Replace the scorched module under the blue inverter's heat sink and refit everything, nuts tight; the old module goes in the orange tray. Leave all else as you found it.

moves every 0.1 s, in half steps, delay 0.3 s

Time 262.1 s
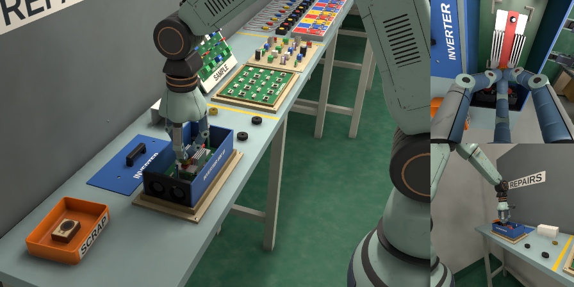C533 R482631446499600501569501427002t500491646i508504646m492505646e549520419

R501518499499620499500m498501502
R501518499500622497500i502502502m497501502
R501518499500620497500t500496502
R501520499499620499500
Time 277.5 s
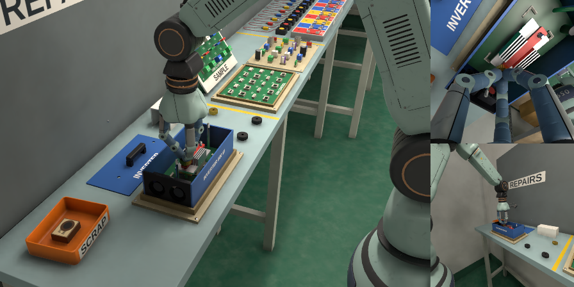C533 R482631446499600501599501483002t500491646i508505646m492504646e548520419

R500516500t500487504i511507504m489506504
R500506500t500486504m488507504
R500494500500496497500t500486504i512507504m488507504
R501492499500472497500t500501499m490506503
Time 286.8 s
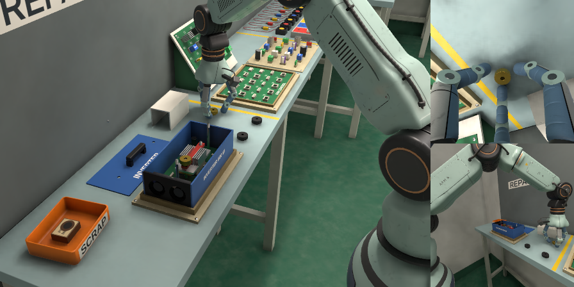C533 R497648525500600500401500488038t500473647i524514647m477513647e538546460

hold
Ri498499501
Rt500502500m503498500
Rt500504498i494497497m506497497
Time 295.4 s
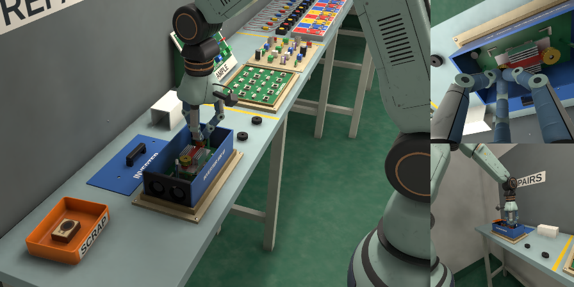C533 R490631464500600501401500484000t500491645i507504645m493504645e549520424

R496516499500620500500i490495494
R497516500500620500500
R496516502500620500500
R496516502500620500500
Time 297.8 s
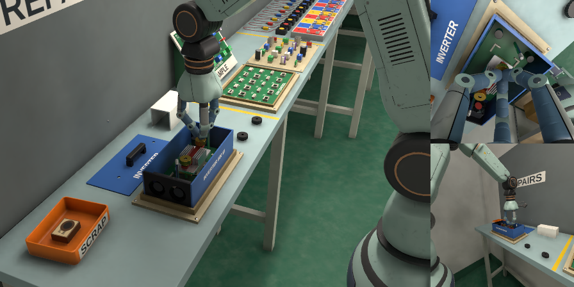C533 R490630464500600500597500477000t500491645i507504645m493504645e550520423

R500500500497384500500
R500500500497380500500
R500500500500380500500
R500500500500382500500
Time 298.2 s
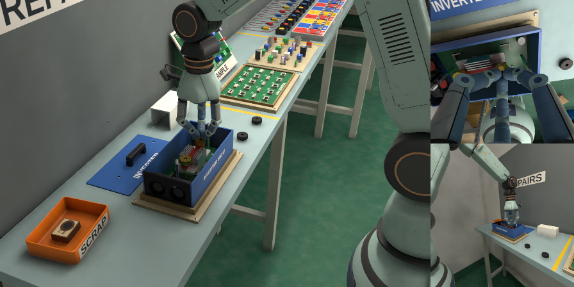C533 R490629464500600500584500554004t500490647i509505646m492505647e550520423

R500500500499382501500
R500502500499382501500
R500500500500382500500
R500500500500382500500
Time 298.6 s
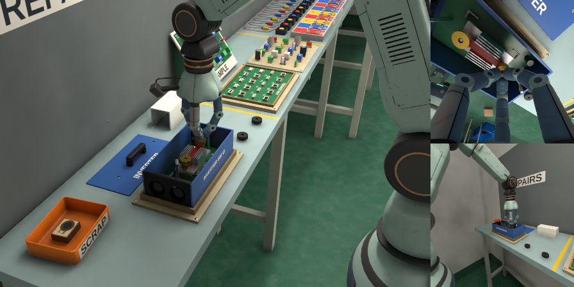C533 R490629464500600500511500599004t500490647i509505646m492505647e550520423

R500500500500382500500
R500500500499382499500
R500500500499382499500
R500502500499382501500
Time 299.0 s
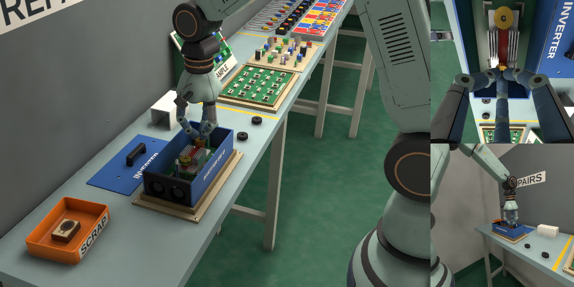C533 R490629464500600500430500571004t500490647i509505646m492505647e550520423

R500500500499380501500
R500500500500382500500
R500500500500382500500
R500500500500382500500
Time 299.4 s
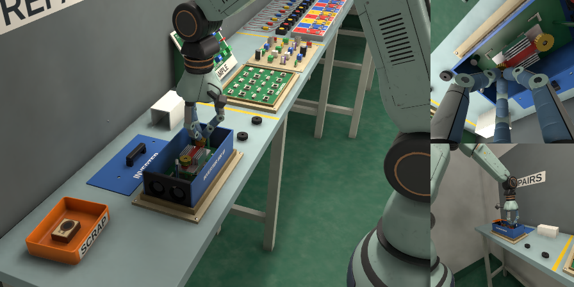C533 R490630463500600500400500490004t500490647i509505646m492505647e550520423

R500500500500382500500
R500500500500382500500
R500500500500382500500
R500500500499382501500
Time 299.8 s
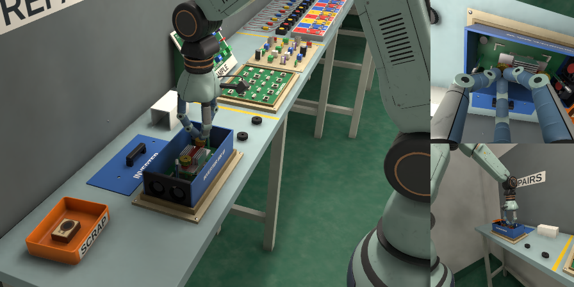C533 R490629464500600500445500417004t500490647i509505646m492505647e550520423

R500502500499384501500
R500508500500402500500
R500514500500430500500
R500518500500486500500
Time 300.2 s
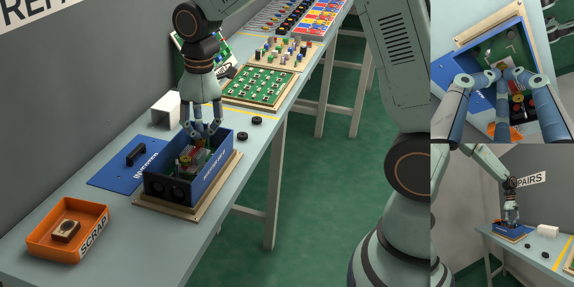C533 R490629464500600500530500405004t500490647i509505646m492505647e550520423

R501518501500544500500
R503520500500586497500i500500501m498501501
R501520499500610497500
R501520499499620499500
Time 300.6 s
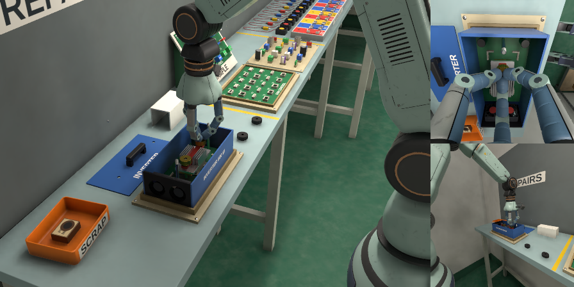C533 R489631464499600500558501418002t500491646i509505646m493504646e550520424

R501518499499620499500t500498502m497501502
R501518499499622499500i501501502
R501520499499622499500m496502502
R501520499499620499500
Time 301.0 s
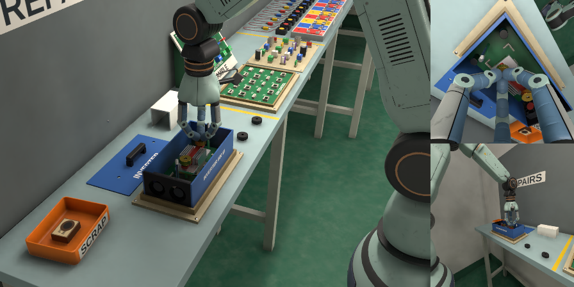C533 R490631464499600500483500402002t500491646i508504646m493504646e549520424

R500520497499620499500t500497502i502502502
R500520497499622499500m496502502
R499520499499622499500m496502502
R499520499500622500500
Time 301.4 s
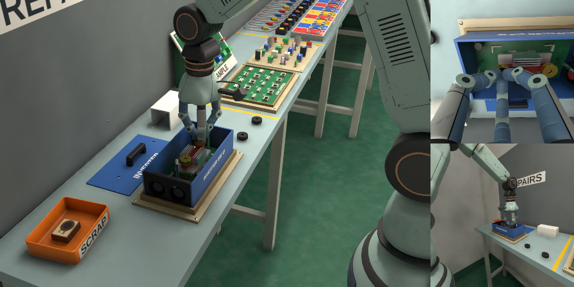C533 R490631464500600500413500451002t500491646i508504646m492505646e550520424

R499520499500622500500
R499520499500620500500t500496502m495502502
R499520499500620500500i503503502
R497520500500622500500
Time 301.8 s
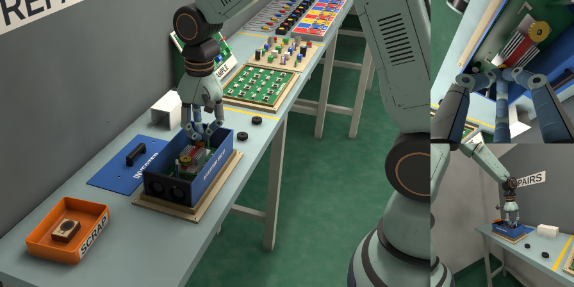C533 R490631464500600501407500538002t500491646i508504646m492505646e549520424

R499520501500622500500m495502503
R499520501500620500500t500496503i504503503
R499520501500622500500
R499520501501622499500t500495503i504504503m495503503
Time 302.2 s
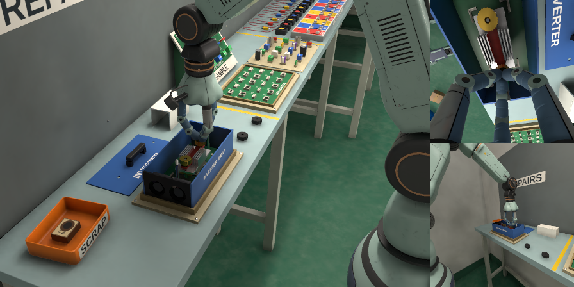C533 R490631463500600500471500596002t500491646i508504646m492504646e549520424

R499520501501622499500
R500520500500620500500i505504503
R500520500500620500500t500494503
R500520500500622497500
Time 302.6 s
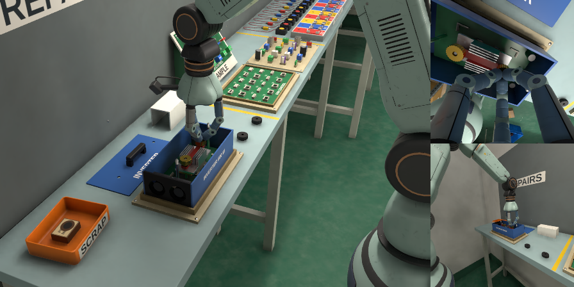C533 R490631463500600500556500583002t500491646i507505646m492505646e549520424

R500520500500620497500
R501520501500602497500t500493503i506504503
R501520501499578499500
R501520499499546499500m495503503
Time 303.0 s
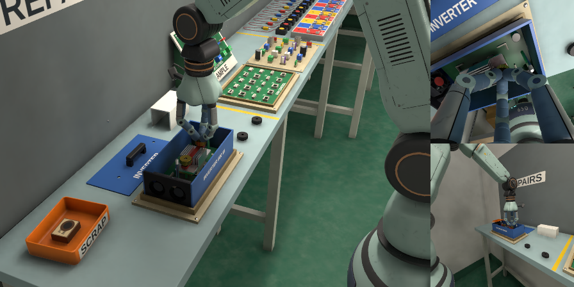C533 R489631464500600500600500509002t500491646i507505646m492505646e549520424

Rt500492503
Ri506504503
R500520500500502497500i507505503
hold
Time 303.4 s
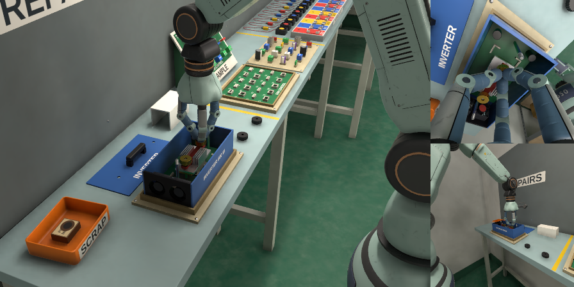C533 R489631464499600500593501464002t500491646i508504646m492505646e549520424

Rt500492504m494503504
R503518500t500488504i510507504m490505504
R503506500t500486504i511507504m489506504
R500494500500496500500i511507503
R500494500500472500500t500496500m490506502
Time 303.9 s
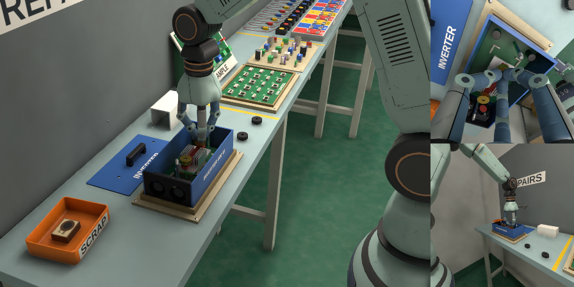C533 R489631464500600500593500463003t500491646i509505646m492505646e549520424

R500494500500442500500t500508498i496498499m503499499
R500498500500414500500t500512496i489493496m512493495
R500500500500394500500t500509498i491494498m509495498
R500500500500384500500t500505498i493496497m507496497
